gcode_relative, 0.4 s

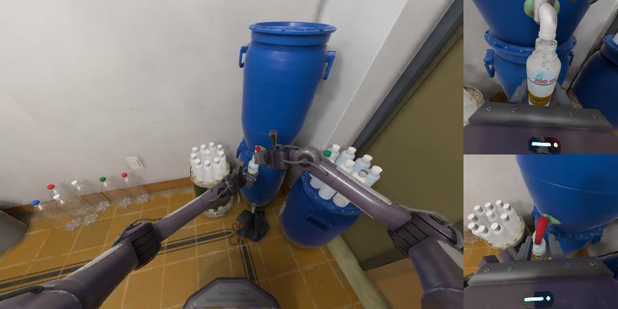R 647 -130 653, 75 17 -64, 22 -98 0, 32. L 666 -109 516, 73 -56 -39, -61 -79 0, 49. Base. Camera 138 -1 1149, 72 0 -70, 0 -100 0

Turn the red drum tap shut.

T1 G91 G1 X5.3 Y-27.6 Z0.7 A-0.3 B0.2 C12.3 S32.4
T2 G91 G1 X0.0 Y0.0 Z0.0 A0.0 B0.0 C0.0 S47.6
